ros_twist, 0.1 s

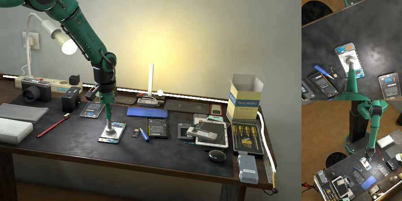R 487 -314 7, 6 -7 -100, 24 97 -5, 40. Camera -601 -605 646, 90 13 -41, 16 -99 5

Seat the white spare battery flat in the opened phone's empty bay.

twist: {linear: {x: 0.006, y: -0.001, z: -0.026}, angular: {x: 0.00, y: 0.00, z: 0.00}}
gripper: {position: 0.040}
